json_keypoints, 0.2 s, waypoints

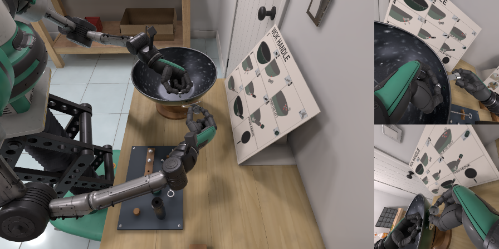R 496 -183 151, 7 100 0, 96 -7 -27, 11, tips 16 29 124, 16 64 126, 7 45 63, -10 43 56, -22 42 51. L 466 -102 149, -8 -90 -43, -96 -4 27, 0, tips 18 -35 106, 19 -56 108, 7 -45 65, -10 -42 58, -22 -42 52. Base. Camera 341 -603 646, 17 60 -78, 96 -29 -1
{"right": {"points": [487.5, -302.8, 151.2, 481.2, -182.1, 154.8, 510.5, -184.2, 146.6], "thumb": [15.8, 28.9, 124.5], "index": [15.5, 63.9, 125.5], "middle": [6.7, 44.9, 63.0], "ring": [-10.5, 42.8, 55.8], "little": [-21.9, 41.8, 51.0]}, "left": {"points": [475.7, 6.5, 200.4, 456.3, -102.0, 151.7, 475.6, -101.2, 146.4], "thumb": [17.9, -35.4, 106.1], "index": [18.9, -56.4, 107.7], "middle": [6.7, -44.6, 64.5], "ring": [-10.4, -42.1, 57.6], "little": [-21.6, -41.5, 52.3]}, "base": [0.0, 0.0, 0.000]}

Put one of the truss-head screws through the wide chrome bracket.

{"right": {"points": [488.0, -302.1, 151.8, 486.2, -181.7, 154.0, 505.4, -183.0, 148.6], "thumb": [19.4, 65.8, 107.6], "index": [22.4, 27.5, 107.0], "middle": [6.7, 45.0, 63.0], "ring": [-10.7, 43.1, 55.4], "little": [-21.3, 40.9, 51.8]}, "left": {"points": [475.5, 6.5, 200.4, 456.0, -102.0, 151.8, 475.7, -101.2, 146.4], "thumb": [18.4, -38.2, 104.7], "index": [18.9, -53.2, 106.0], "ring": [-10.6, -42.4, 57.2], "little": [-20.7, -40.6, 53.0]}, "base": [0.0, 0.2, 0.000]}
